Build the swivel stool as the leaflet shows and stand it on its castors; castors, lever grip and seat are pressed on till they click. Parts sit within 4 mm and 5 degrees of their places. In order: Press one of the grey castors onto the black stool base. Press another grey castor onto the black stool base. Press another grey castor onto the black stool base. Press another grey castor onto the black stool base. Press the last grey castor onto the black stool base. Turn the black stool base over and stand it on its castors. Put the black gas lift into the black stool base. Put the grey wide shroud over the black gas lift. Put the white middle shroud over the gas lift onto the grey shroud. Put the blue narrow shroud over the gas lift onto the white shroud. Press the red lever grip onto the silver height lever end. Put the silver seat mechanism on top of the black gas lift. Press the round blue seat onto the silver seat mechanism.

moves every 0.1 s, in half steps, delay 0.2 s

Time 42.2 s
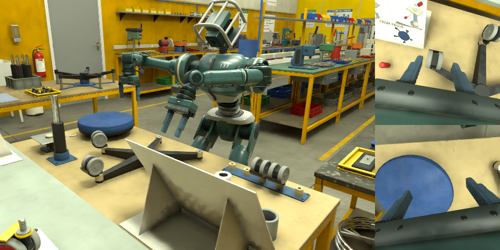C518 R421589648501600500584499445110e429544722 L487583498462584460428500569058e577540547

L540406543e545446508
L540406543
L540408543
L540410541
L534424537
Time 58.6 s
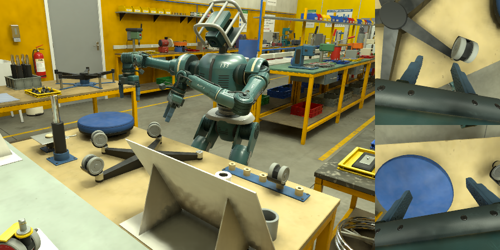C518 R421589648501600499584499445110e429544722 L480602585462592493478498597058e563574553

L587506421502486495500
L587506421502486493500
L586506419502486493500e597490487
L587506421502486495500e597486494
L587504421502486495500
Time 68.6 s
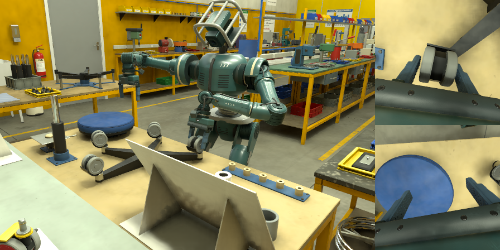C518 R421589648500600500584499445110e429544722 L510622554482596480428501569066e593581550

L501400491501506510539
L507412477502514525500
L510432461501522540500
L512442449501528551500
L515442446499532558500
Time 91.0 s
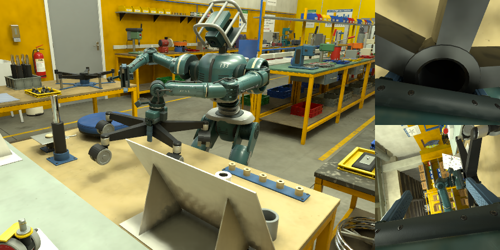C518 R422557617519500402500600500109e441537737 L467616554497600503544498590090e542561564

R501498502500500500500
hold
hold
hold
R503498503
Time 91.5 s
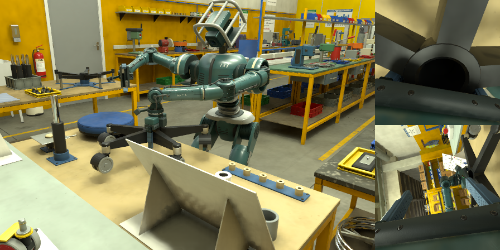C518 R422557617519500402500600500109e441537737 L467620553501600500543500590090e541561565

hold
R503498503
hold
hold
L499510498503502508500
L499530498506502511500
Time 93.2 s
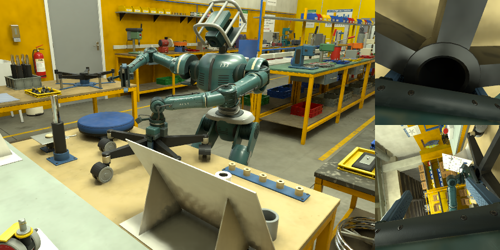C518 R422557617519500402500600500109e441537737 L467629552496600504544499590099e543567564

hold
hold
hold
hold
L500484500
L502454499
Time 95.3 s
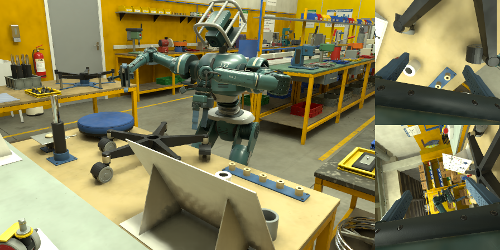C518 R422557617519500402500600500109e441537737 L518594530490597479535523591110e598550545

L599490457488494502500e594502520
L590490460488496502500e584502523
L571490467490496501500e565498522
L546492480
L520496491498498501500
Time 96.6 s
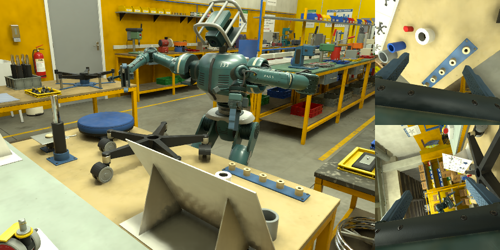C518 R422557617519500402500600500109e441537737 L544591518489594468529534589110e623551551

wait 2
R492504496501504502500
R480512490501508504500
R466520482501514508500
R455530473502518512500
R443540465505524513500e473546478
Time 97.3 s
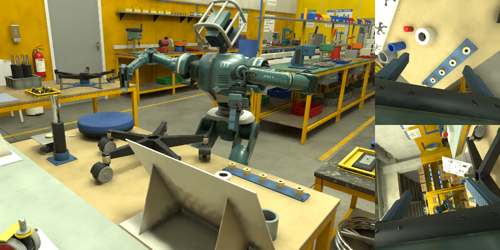C518 R419559615514501401497600501109e440539736 L544591518489594468529534589110e623551551

R436550457508528516500e469554473
R434556451514528521500e466552463
R434566445519528523500
R438570439524530526500
R445574432531528529500
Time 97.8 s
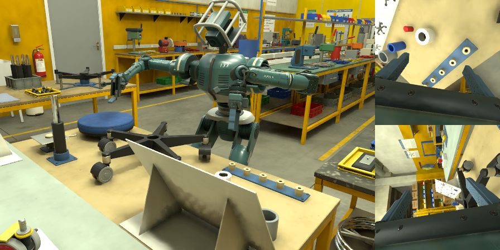C518 R402573603490510401482598512109e431552727 L544591518489594468529534589110e623551551

R453572432536526532500
R461566431542522534500e465528413 L500500500
R469558435545518537500e469512405
R474542439548514540500e474502401
R482532447551514542500e480494401
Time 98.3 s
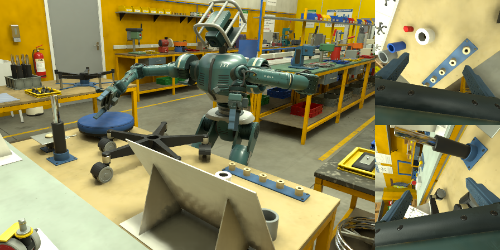C518 R391591585463535414462579548109e422561706 L544591518489594468529534589110e623551551

R487518456551512542500e487488407
R487502464549510542500e493484413
R490490472544508540500e498476420
R493480479538508536500e501470430
R493474486534508531500
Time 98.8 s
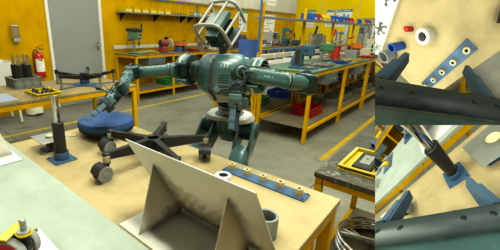C518 R387594574439549438446532578109e419557682 L544591518489594467529534589110e623551551

R497474491528508526500
R498478494522506520500
R499484496513504512500
R497492499506502506500
hold
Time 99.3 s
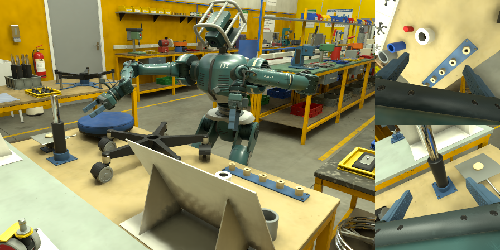C518 R386588571425547453447501585109e420552671 L544591518489594468529534589110e623551551

hold
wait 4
R499502498
hold
hold
hold
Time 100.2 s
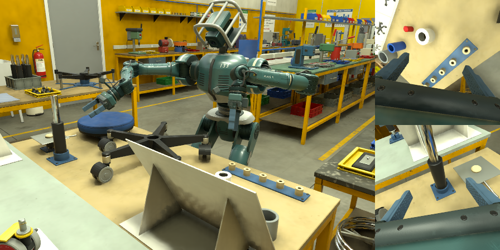C518 R386588571425547454448500585109e420552670 L544591518489594468529534589110e623551551

R476514485500500500464
R452528472501502502500
R445534469
R454530472
R473518484
R491506493
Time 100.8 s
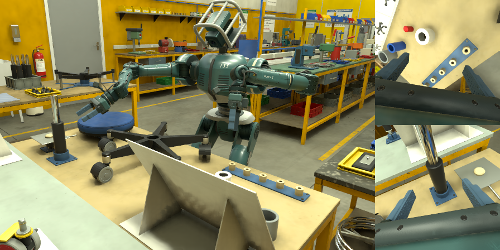C518 R377594566424547455449499586086e422555664 L544591518489594468529534589110e623551551

Re501492496
R500500500
hold
R497502499
R480512486499498498500
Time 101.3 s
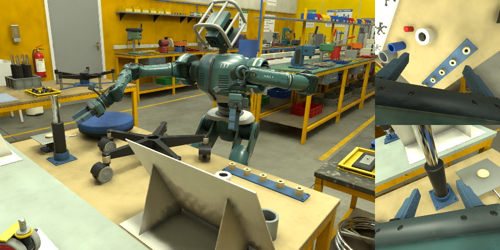C518 R374595564424546454448500586073e422555663 L544591518489594468529534589110e623551551

R461522473
R451528468
R451528468
R454528472
R457528475
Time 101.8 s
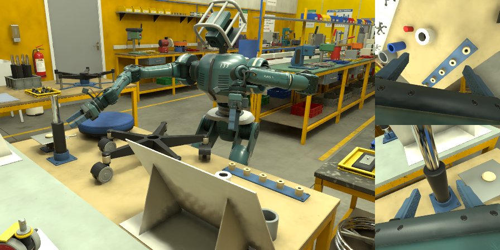C518 R366600559425547454448500585073e426559654 L544591518489594468529534589110e623551551

R460526476502500499500
R466522480
R481512488
hold
hold
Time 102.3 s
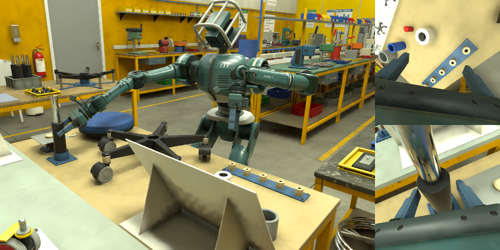C518 R356606553425547454448500585073e434564642 L544591518489594468529534589110e623551551

R500498500498500501460
R500500500500500500460
R498500501500500500460
hold
hold
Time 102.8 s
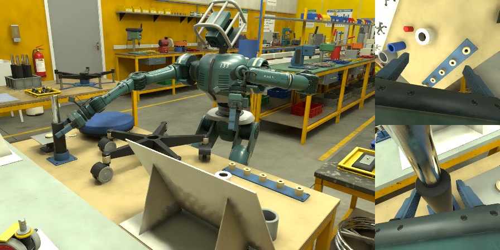C518 R356606553425547454448500585073e434564642 L544591518489594468529534589110e623551551

R502500499500500500460
R502500499500500500460
R500500500500500500460
R500500500500500500490
R500500500500500500490
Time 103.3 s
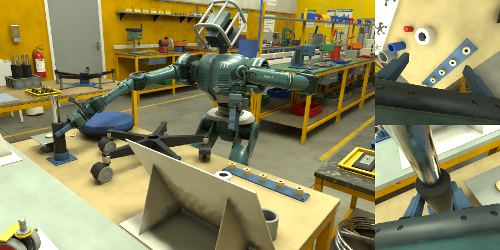C518 R356606552425547454448500585049e433564642 L544591518489594468529534589110e623551551

R500500500500500500490
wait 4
R499470498
R502444499
R516422499
R538424499
R571440496
R594454497e480464533
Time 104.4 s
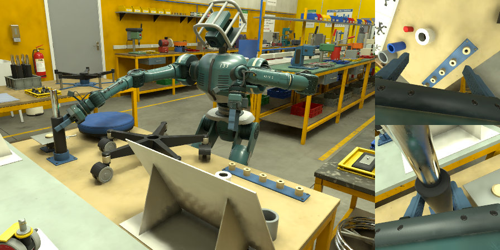C518 R358596553425548454448500585049e430558646 L544591518489594468529534589110e623551551

R609462496e488468525
R609460496e494472513
R609460496499500503500e499480503
R608458494e504478494
R609458496e507478489
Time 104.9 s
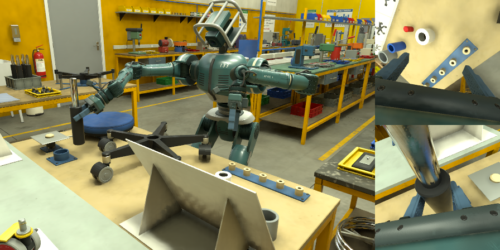C518 R383587552425548454448500585049e427550652 L544591518489594468529534589110e623551551

R611460495498500501500e512478479
R611460495e516476473
R611464495
R611466495
R613468495
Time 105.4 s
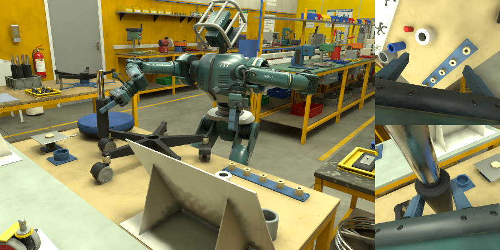C518 R412578551425548454448500585049e430545647 L544591518489594468529534589110e623551551

R615472496
R615478496496502501500
R615486496
R611492495
R594498497
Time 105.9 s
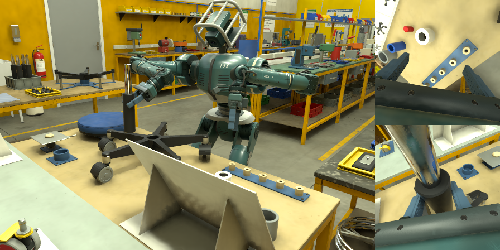C518 R441573551425547454448500586049e439542634 L544591518489594468529534589110e623551551

R573500498e540496463
R540500501e524494479
hold
hold
hold
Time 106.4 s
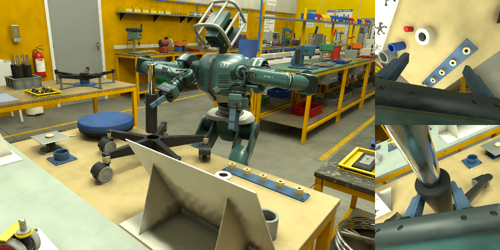C518 R459574550424547455449500586049e447542627 L544591518489594468529534589110e623551551

hold
hold
R503494501
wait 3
R503514503502498499500
R504530505
R501536504501500497500
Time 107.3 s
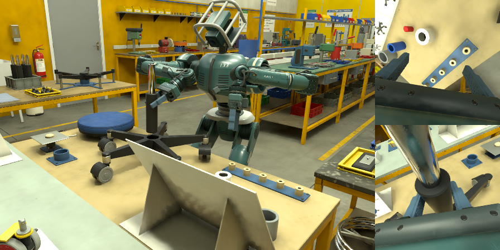C518 R459574550424547454448500586049e447543627 L544591518489594468529534589110e623551551

R501530502
R501540502500500500500
R503550503
R503554501
R503536501
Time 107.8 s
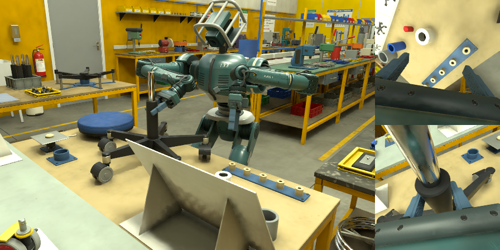C518 R460584551425549455448500585049e446549626 L544591518489594468529534589110e623551551

R503516501
hold
hold
R500502500499500498515
hold
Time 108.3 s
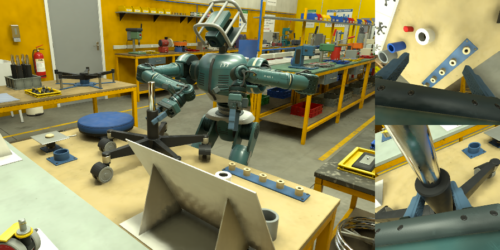C518 R460592551425548454448500585049e447552626 L544591518489594468529534589110e623551551

R501502502502500499500
hold
R505498502500500500507
R524486515
R548470530e512476492
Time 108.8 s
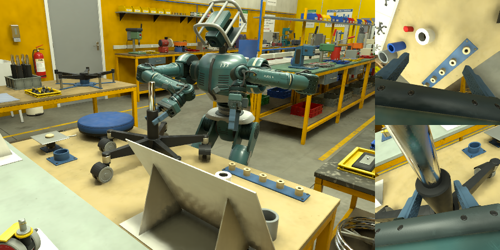C518 R460592551425549454448500585068e447552626 L544591518489594468529534589110e623551551

R566456543501498497500e519448489
R572448553502498495500e525424491
R559450571505496485500e507412513
R536456585510494473500e483406542
R506462595510494469500e458406574
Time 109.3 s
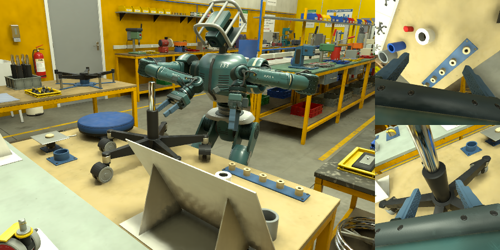C518 R474582561428551453446501584071e450537625 L544591518489594468529534589110e623551551

R482468600511494471500e445418598
R462476598512494473500e428450616
R449482596510494473500
R438488589509494476500
R430494586509494478500
